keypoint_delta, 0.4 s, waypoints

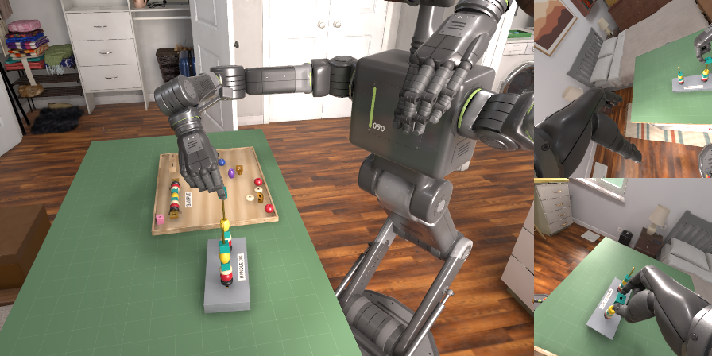R -100 445 702, 30 95 6, 18 0 -98, 6, tips 16 33 124, 15 61 125, 7 45 63, -10 43 56, -22 41 51. L 233 205 539, 0 100 0, 77 0 64, 96, tips 15 12 123, 21 -106 124, 4 -106 125, -13 -107 122, -28 -104 102. Base. Camera 643, 0 51 86, 100 0 0

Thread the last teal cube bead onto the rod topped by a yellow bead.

R501516499501500495499500507t501511497i501488496m500500500r500500500l500500500 L500500500 B500500500
